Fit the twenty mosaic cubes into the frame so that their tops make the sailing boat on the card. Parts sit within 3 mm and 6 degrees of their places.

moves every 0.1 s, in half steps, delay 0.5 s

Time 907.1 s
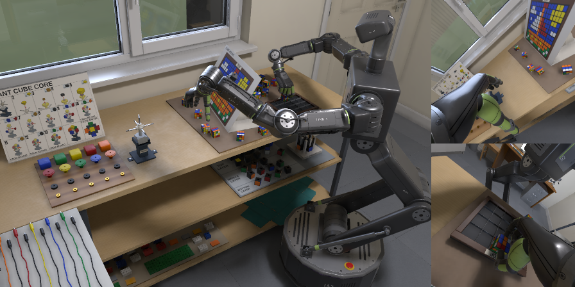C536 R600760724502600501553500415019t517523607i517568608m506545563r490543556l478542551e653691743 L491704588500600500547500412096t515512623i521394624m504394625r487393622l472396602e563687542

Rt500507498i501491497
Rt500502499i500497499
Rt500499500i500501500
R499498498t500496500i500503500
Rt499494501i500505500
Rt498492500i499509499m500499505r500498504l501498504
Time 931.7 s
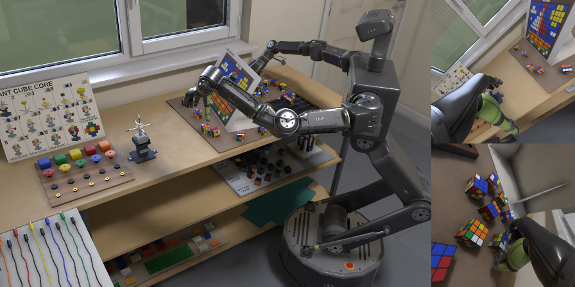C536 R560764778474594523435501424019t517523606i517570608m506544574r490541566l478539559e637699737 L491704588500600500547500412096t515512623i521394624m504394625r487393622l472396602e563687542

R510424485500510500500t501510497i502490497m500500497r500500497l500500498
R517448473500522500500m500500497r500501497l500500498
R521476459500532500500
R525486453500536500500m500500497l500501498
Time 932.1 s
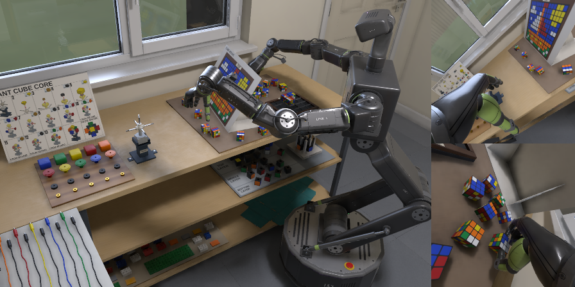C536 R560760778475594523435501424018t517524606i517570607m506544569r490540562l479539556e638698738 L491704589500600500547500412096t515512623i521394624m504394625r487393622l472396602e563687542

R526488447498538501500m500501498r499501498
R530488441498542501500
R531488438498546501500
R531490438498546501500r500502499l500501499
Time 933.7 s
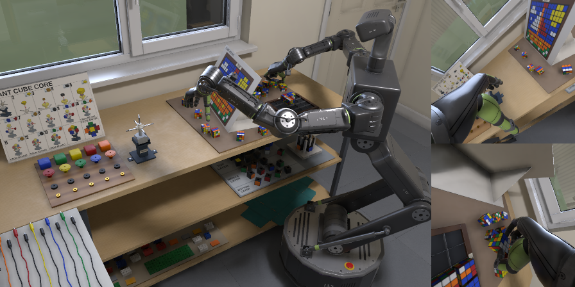C536 R587745732514594530410500543018t517524606i518570607m506545563r490543555l478541551e671687744 L491704588500600500547500412096t515512623i521394624m504394625r487393622l472396602e563687542

R510516485499514498500e475510491
Re489502497
hold
hold
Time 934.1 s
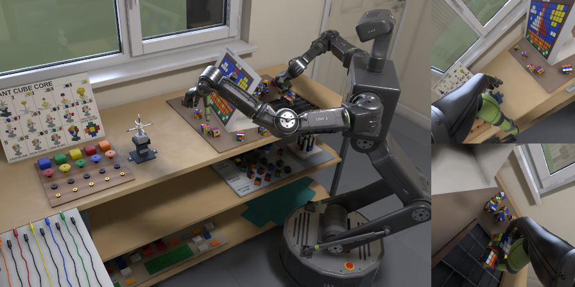C536 R596747715526594520440499580018t517524606i518570607m506545563r490543555l478541551e651687742 L491704588500600500547500412096t515512623i521394624m504394625r487393622l472396602e563687542

hold
hold
hold
hold
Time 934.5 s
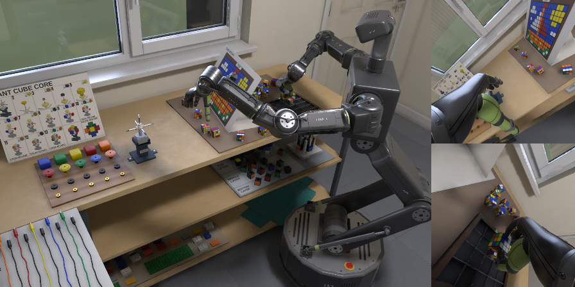C536 R598750712529594518447500585018t517524606i518570607m506545563r490543555l478541551e644688741 L491704588500600500547500412096t515512623i521394624m504394625r487393622l472396602e563687542

R503498501
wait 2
R502500499
R501512497
R503524496499500498500
R504528498
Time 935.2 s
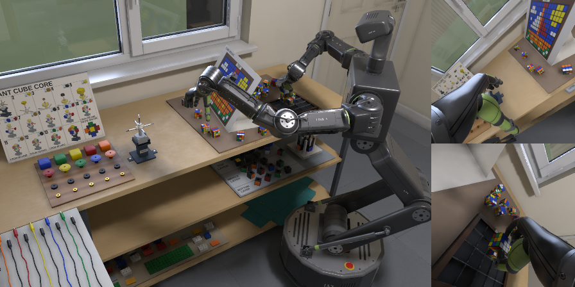C536 R598750712529594518447500585018t517524606i518570607m506545563r490543555l478541551e644687741 L491704588500600500547500412096t515512623i521394624m504394625r487393622l472396602e563687542

R502526499
R502526499
R502526499
R502522499
R502518499
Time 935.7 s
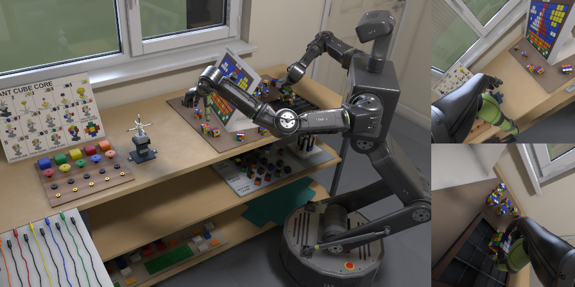C536 R598753712529594518447501585018t517524606i518570607m506545563r490543555l478541551e643689741 L491704588500600500547500412096t515512623i521394624m504394625r487393622l472396602e563687542

R502510499
R502506499
hold
hold
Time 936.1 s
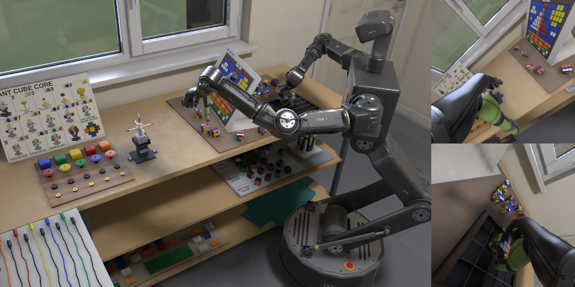C536 R598759712530594517447501585018t517524606i518570607m506545563r490543555l478541551e643691740 L491704588500600500547500412096t515512623i521394624m504394625r487393622l472396602e563687542

Rt501508498i501493498
R502500499t500503499i500498499
Rt500499500i500501500
Rt500496500i500503500
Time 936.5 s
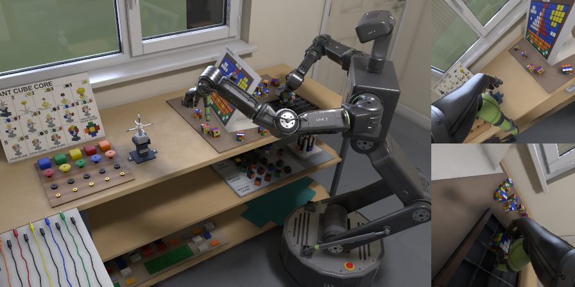C536 R598762712530594517447501585018t517524606i518570607m506545563r490543555l478541551e642693740 L491704588500600500547500412096t515512623i521394624m504394625r487393622l472396602e563687542

Rt499494500i499505500
Rt499493501i499507500m500499505r500498504l500499501
Rt499496500i499505500m500498507l500498505
Rm500499507r500498507l500499504
Rm500500506r500500504l501499506
Rr500500504
R502492499l501500504
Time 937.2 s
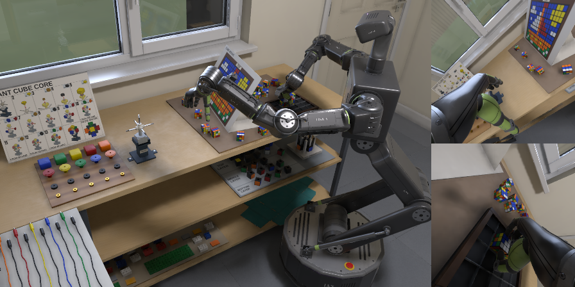C536 R598763712530594517447501585024t517520606i517573607m506545563r490543555l478541551e642693740 L491704588500600500547500412096t515512623i521394624m504394625r487393622l472396602e563687542

R500472500r500500502
R496452505501498502500m500500501
R481452519499486503500r500499501
R462462536497470504500r500499501
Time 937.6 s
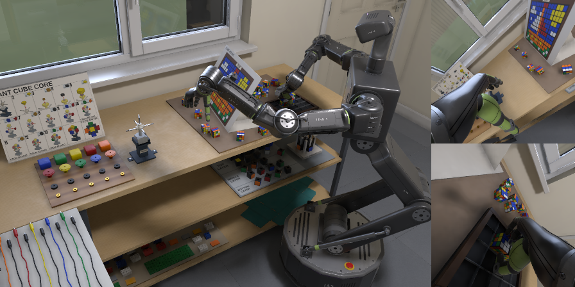C536 R598763712530594517447501585029t516517607i516578607m506543572r490541562l478539556e642693740 L491704588500600500547500412096t515512623i521394624m504394625r487393622l472396602e563687542

R441474559491456509500
R425480576485444515500
R421484585482436517500e586490513
R421488585479436516500e560492507
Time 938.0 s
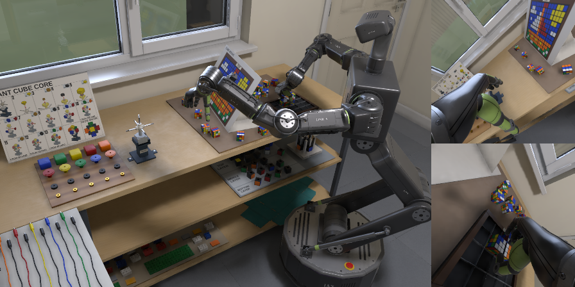C536 R598757713529594518447500585029t516517607i516578607m506543574r490541565l479539560e643691740 L491704588500600500547500412096t515512623i521394624m504394625r487393622l472396602e563687542

R428494577480444513500e527498504
R434498567481452510500e496500502
R437500561482454509500e473500501
R441502559488456507500e453504498
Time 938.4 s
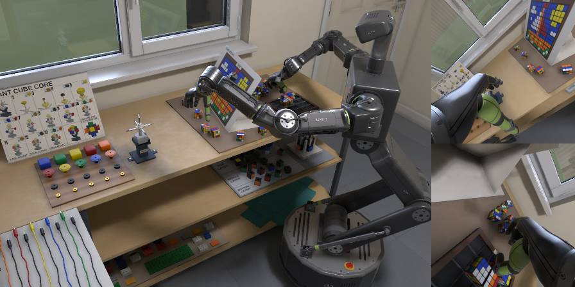C536 R585752724518597518423502564029t516517607i516578607m506543574r490540566l479539560e657688744 L491704588500600500547500412096t515512623i521394624m504394625r487393622l472396602e563687542

R442506558493458504500e433508493
R442508553496460502500e422522485
R446512547499462503500e415536480
R458524536499468503500
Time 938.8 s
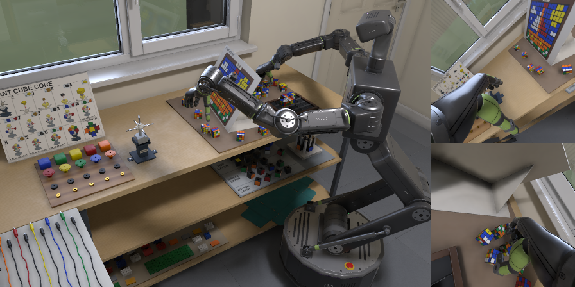C536 R568751741504600507403502526029t516517607i516578607m506543574r490540566l479539560e663687744 L491704588500600500547500412096t515512623i521394624m504394625r487393622l472396602e563687542

R479530520501482502500
R495528507
hold
R501500497501500502500
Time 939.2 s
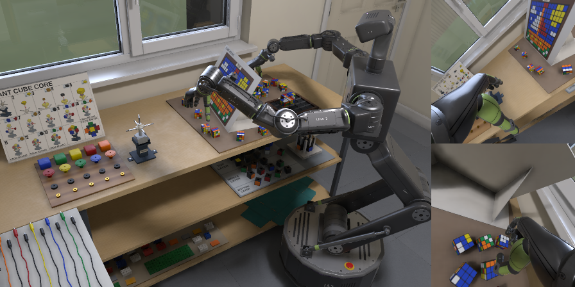C536 R554752754501600500400501494029t516517607i516578607m506543574r490540566l479539560e650689742 L491704589500600500547500412096t515512623i521394624m504394625r487393622l472396602e563687542

R501498497
hold
R501500497
R499510494502500499500
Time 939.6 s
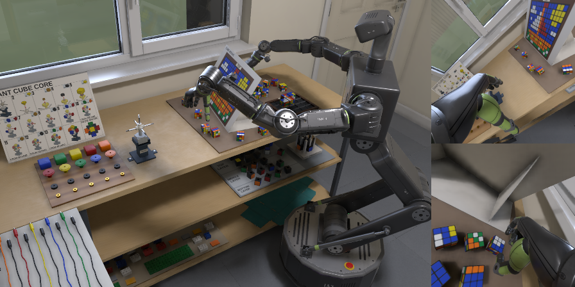C536 R548759759500600500402500479029t516517607i516578607m506543574r490540566l479539560e639695738 L490704589500600500547500412096t515512623i521394624m504394625r487393622l472396602e563687542

R498520492502498499500
R499522494
R501518497
hold
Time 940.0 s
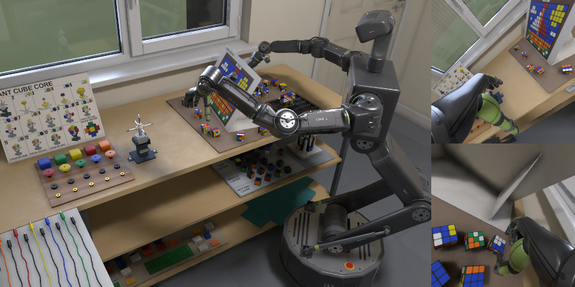C536 R548759759500600500402500478029t516517607i516578607m506543574r490540566l479539560e639696738 L491704588500600500547500412096t515512623i521394624m504394625r487393622l472396602e563687542

R501500497
hold
hold
hold
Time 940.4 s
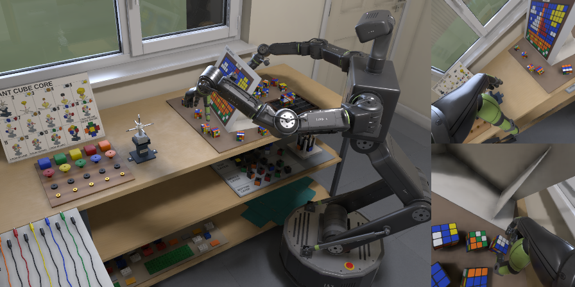C536 R547763759500600501403500478029t516517607i516578607m506543574r490540566l479539560e637698738 L491704588500600500547500412096t515512623i521394624m504394625r487393622l472396602e563687542

hold
R503496496
R503494496
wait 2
Rt500501500i500498500
Rt502512500i501488501
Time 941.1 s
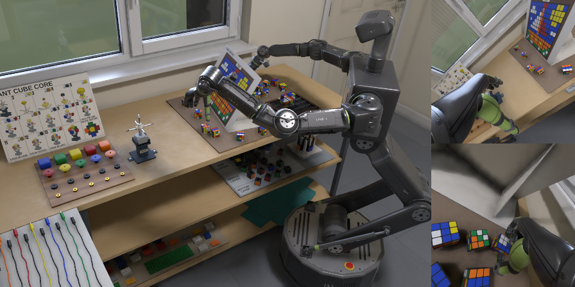C536 R547765758500600501403500478029t516517607i516578607m506543574r490540566l479539560e637698737 L491704588500600500547500412096t515512623i521394624m504394625r487393622l472396602e563687542

hold
Rt501505500i500500499
Rt499501498i500499497m500500499r500500499l500500499
Rt500504497i501494496m500500497r500500497l500500497
Rt500506497i501490497
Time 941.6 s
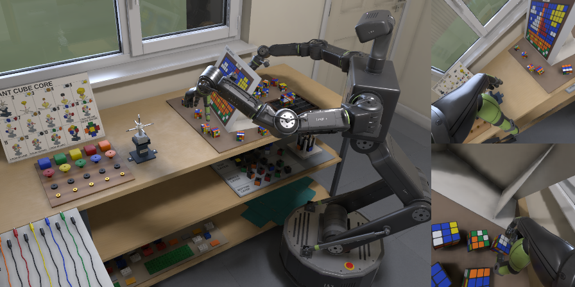C536 R547765758500600501403500478029t516517607i516577607m506543574r490540566l479539560e637698737 L491704588500600500547500412096t515512623i521394624m504394625r487393622l472396602e563687542

R502474499t501507498i501493498m500500497r500500497l501500497
R503440496t501510498i501491498m500500497r500500497
R505420493500498500500m500500497l501501498
R509420491500492500500t501510497i502490497m500500497r500500497l500500498e510464506
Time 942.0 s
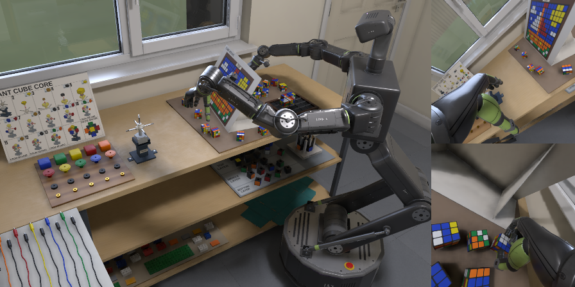C536 R547765758500600501403500478019t517524607i517572607m506543574r490540566l479539560e637698737 L491704588500600500547500412096t515512623i521394624m504394625r487393622l472396602e563687542

R519438476500472500500m500500497l500500498
R534466457500450500500t501511496m500500497r500501497l500500498
R543484445500436500500
R548488441499430498500m500500497l500501498
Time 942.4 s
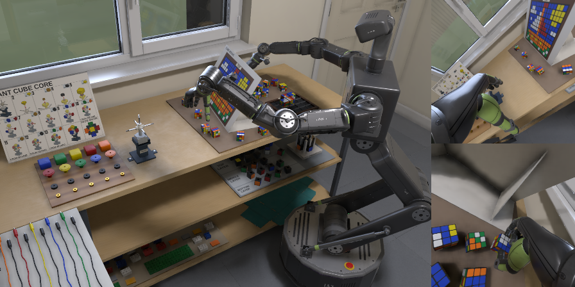C536 R547759758500600501403500478018t517524606i517570607m506543570r490540562l479539556e639696738 L491704589500600500547500412096t515512623i521394624m504394625r487393622l472396602e563687542

R548490441499430498500m500501498r499501499
R548494441499430498500
R550496440499428498500e492498498
R547498439499428498500m500501499r500501499l500501499e486496496
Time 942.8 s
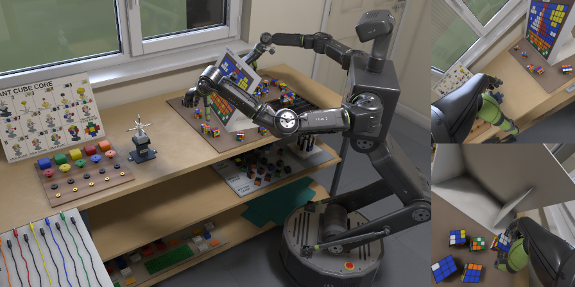C536 R551746753500600501409500458018t517524607i518570607m506543566r490540558l479540553e642691740 L491704588500600500547500412096t515512623i521394624m504394625r487393622l472396602e563687542

R548500441499430498500e491500496
R547502439497430499500e486502496
R548506441499430498500
R548506441499430498500
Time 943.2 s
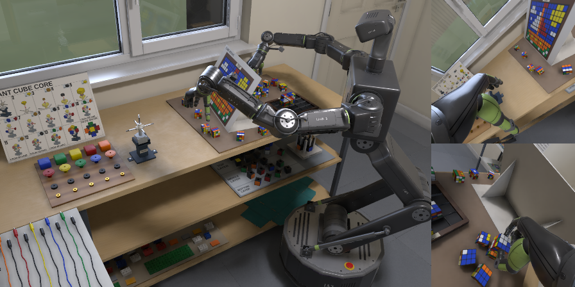C536 R562745741500600501443501418018t517524606i518570607m506544563r490542557l478541551e644692740 L491704588500600500547500412096t515512623i521394624m504394625r487393622l472396602e563687542

R546508442499432498500
R542512446499438498500
R531516461499454498500
R518518479500476500500
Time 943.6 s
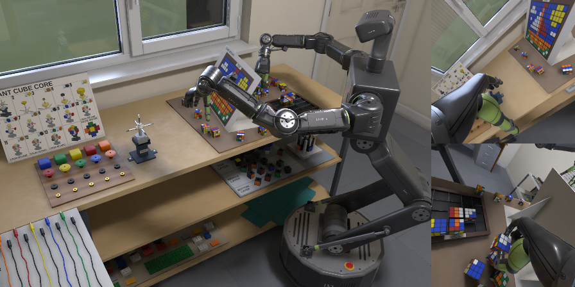C536 R572745728500600500493500400018t517524606i518570607m506545563r490542556l478542551e643691740 L491704588500600500547500412096t515512623i521394624m504394625r487393622l472396602e563687542

R509514491500490500500
hold
hold
hold
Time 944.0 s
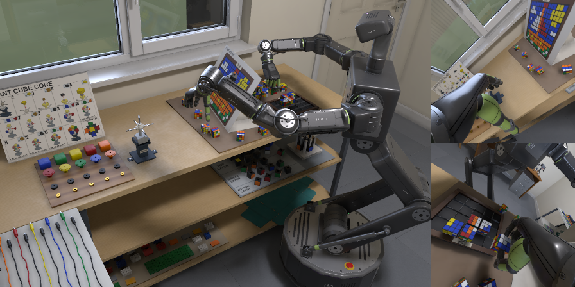C536 R582747716500600500543500409018t517524606i518570607m506545563r490542556l478542551e641692739 L491704588500600500547500412096t515512623i521394624m504394625r487393622l472396602e563687542

R500508500499502498500
R499518503499504498500e489502497
R499524503
R500524500
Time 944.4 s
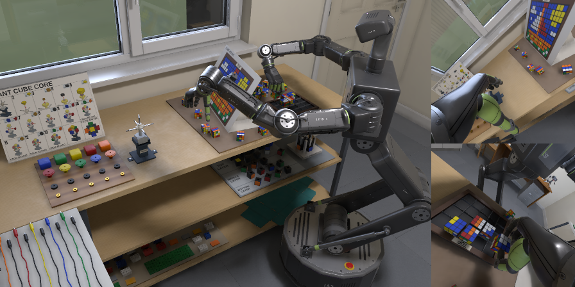C536 R584750714500600500553500415018t517524606i518570607m506545563r490542556l478542551e640694739 L491704588500600500547500412096t515512623i521394624m504394625r487393622l472396602e563687542

R502526499
R502526499
R502522499
R501516497
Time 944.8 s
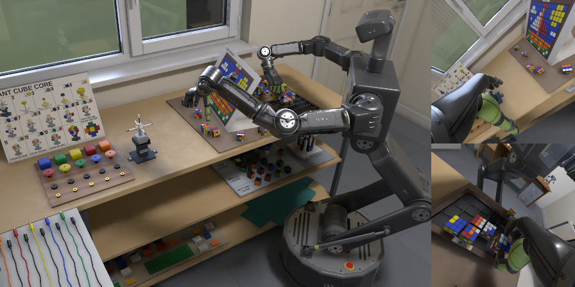C536 R584753714501600500552499414018t517524606i518570608m506545563r490542556l478542551e640694739 L491704588500600500547500412096t515512623i521394624m504394625r487393622l472396602e563687542

R501510497
R502506499
hold
hold
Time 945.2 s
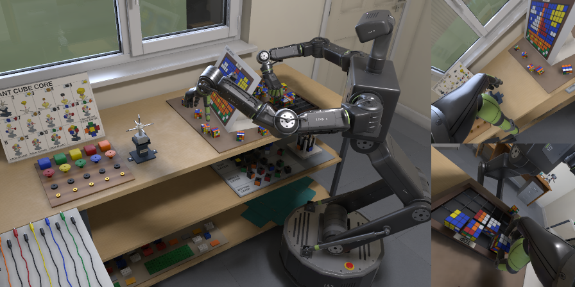C536 R584759714501600500551499414018t517524606i518570608m506545563r490542556l478542551e639696738 L491704588500600500547500412096t515512623i521394624m504394625r487393622l472396602e563687542

hold
Rt500505498i500495498
Rt500499500i500499500
Rt500498500i500502500
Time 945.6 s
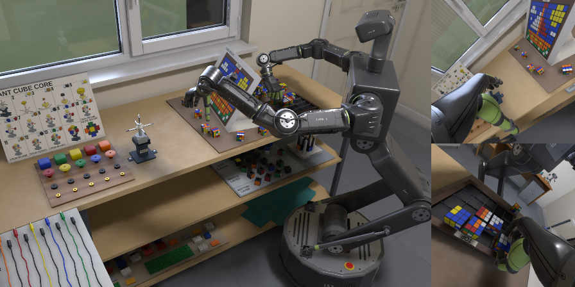C536 R584762714501600500551499414018t517524606i518570608m506545563r490542556l478542551e639697738 L491704588500600500547500412096t515512623i521394624m504394625r487393622l472396602e563687542

Rt500496500i500504500
Rt498493501i499507500m500499503r500499502l500499501
Rt499494500i499506500m500499506r500497503l501498505
Rr500499506l500499504
Rt500499500m500500506r500499504l501498504
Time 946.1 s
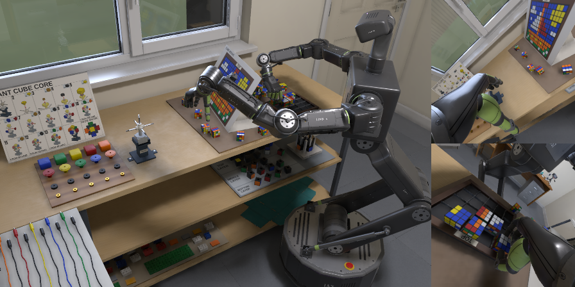C536 R584762714501600500552499414019t517523607i517570608m506545563r490542556l478542551e639697738 L491704588500600500547500412096t515512623i521394624m504394625r487393622l472396602e563687542

Rm500500505r500500503l501499504
Rm500500505r500500502l501499504
R501480497500502500500r500500502
R503450496500504500500r500500502
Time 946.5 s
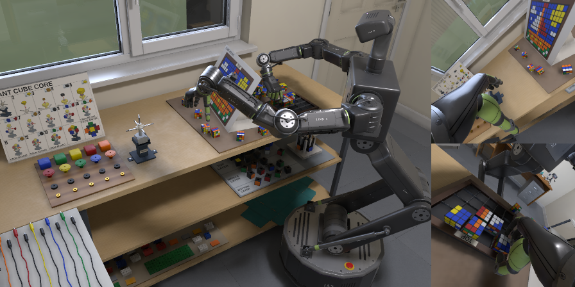C536 R584762714501600500551499414029t516517607i516577608m506544567r490540559l478540554e639697738 L491704588500600500547500412096t515512623i521394624m504394625r487393622l472396602e563687542

R502426490500518500500r500500502
R500416482500542500500r500500502e533466514
R499410476500560500500
R499410473500568500500
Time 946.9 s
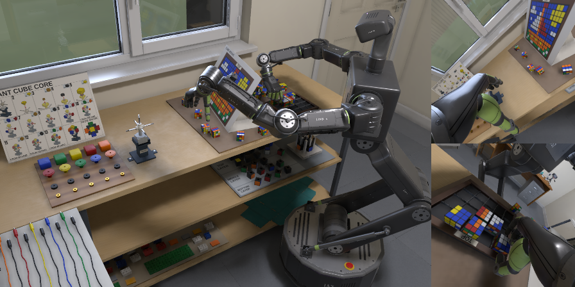C536 R584762714501600500551499414030t516516607i516578608m506544573r490540563l479539559e639697738 L491704588500600500547500412096t515512623i521394624m504394625r487393622l472396602e563687542

R500410470498570501500
R500412470498572501500
R498414471500572500500
R497414470500572500500
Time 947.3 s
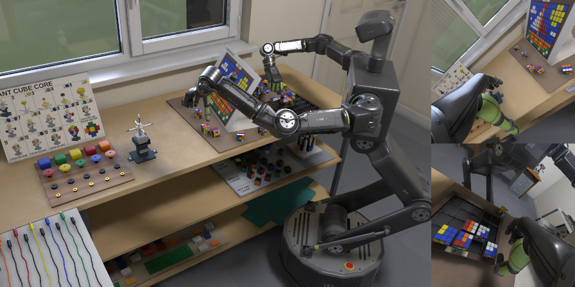C536 R583746712501600500531500405030t516516607i516578608m506544574r490540566l479539559e643692740 L491704588500600500547500412096t515512623i521394624m504394625r487393622l472396602e563687542

R497414470500572500500
R499414469500574500500
R500418470498572501500e512472498
R498422471498568501500
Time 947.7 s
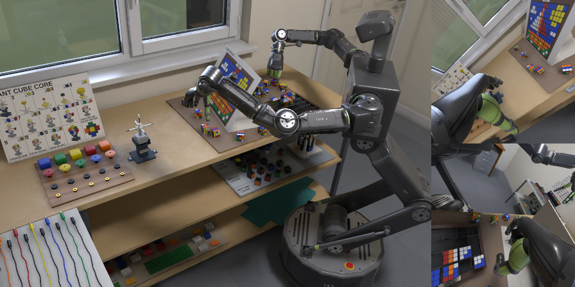C536 R583726706500600500478500403030t516516607i516578608m506544574r490540566l479539559e656687743 L491704588500600500547500412096t515512623i521394624m504394625r487393622l472396602e563687542

R499432476497560499500
R499448480499546498500
R500468487500528500500
R501484493500512500500
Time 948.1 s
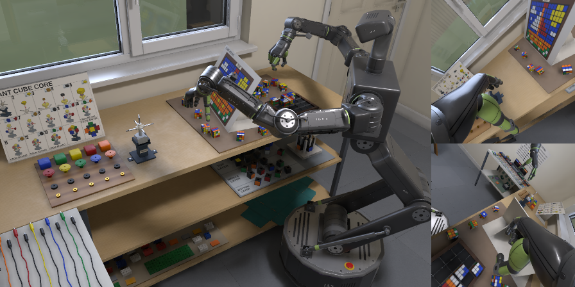C536 R582708699500600501430500429030t516516607i516578608m506544574r490540566l479539559e663683744 L491704588500600500547500412096t515512623i521394624m504394625r487393622l472396602e563687542

hold
hold
hold
hold
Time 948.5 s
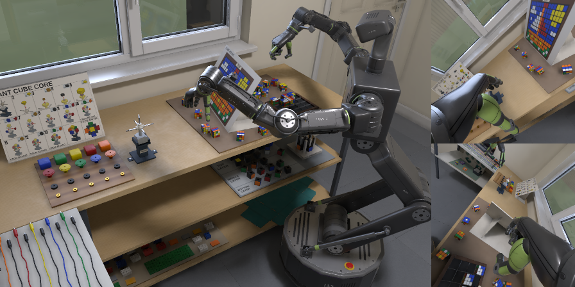C536 R581695695500600500408500462030t516516607i516578608m506544574r490540566l479539559e662677743 L491704588500600500547500412096t515512623i521394624m504394625r487393622l472396602e563687542

hold
R504500498
hold
R502500499
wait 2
R502496499
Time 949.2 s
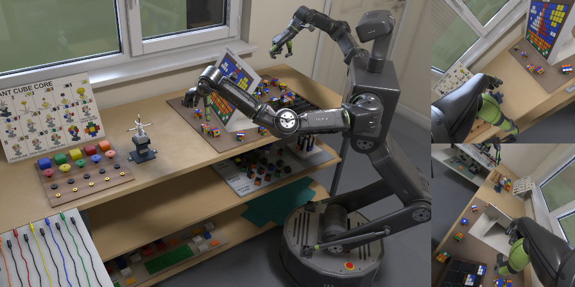C536 R581694695500600500407500464030t516516607i516578608m506544574r490540566l479539559e661676743 L491704588500600500547500412096t515512623i521394624m504394625r487393622l472396602e563687542

R502488499e500488500 L502488499e499490503
R503472496e500472500 L502472499e499474503
R503456496e497460499 L504456498e499460503
R502448499e496458500 L504448498e498454505
R502448499e496456500 L502448499e498452505
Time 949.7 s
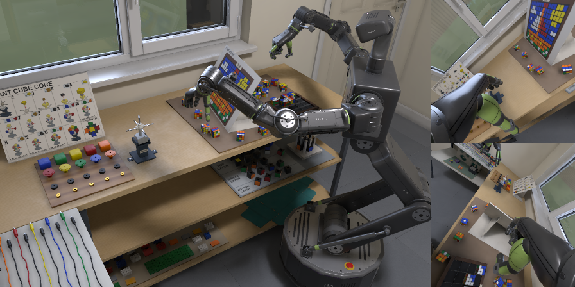C536 R581695695500600500407500464030t516516607i516578608m506544574r490540566l479539559e661676743 L491704588500600500547500412096t515512623i521394624m504394625r487393622l472396602e563687542

R502452499e497454499 L502452499e499452503
R502460499e500458500 L503460496e500458500
R504474498e503466501 L503474496e501470497
R504488498
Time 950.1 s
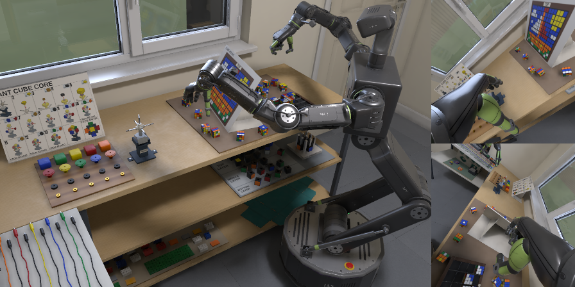C536 R581687695500600500407500464030t516516607i516578608m506544574r490540566l479539559e661671743 L491697588500600500547500412096t515512623i521394624m504394625r487393622l472396602e563682542

L502498499
hold
R501496497
hold
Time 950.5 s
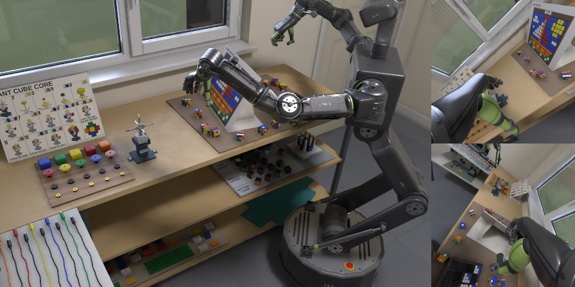C536 R581678695500600500407500464030t516516607i516578608m506544574r490540566l479539559e660661743 L491688588500600500547500412096t515512623i521394624m504394625r487393622l472396602e563672543

B500500498
B502502489
B504504475
B506506460
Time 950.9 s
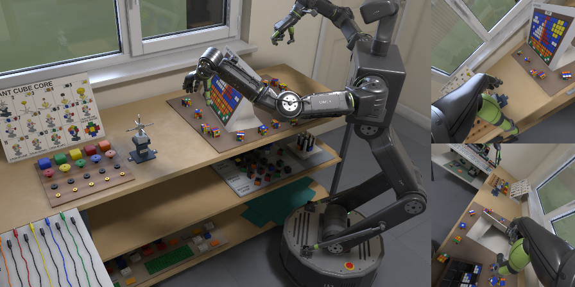C536 R581678695500600500407500464030t516516607i516578608m506544574r490540566l479539559e661659743 L491687588500600500547500412096t515512623i521394624m504394625r487393622l472396602e563670542

B507508448
B509510439
B510511433
B511511430
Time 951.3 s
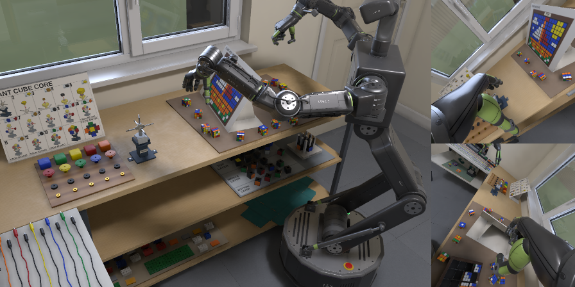C536 R583678696500600500406500467030t516516607i516578608m506544574r490540566l479539559e662659743 L490687592500600500545500411096t515512623i521394624m504394625r487393622l472396602e562670543

B511510430
B510510433
B509509440
B508508450
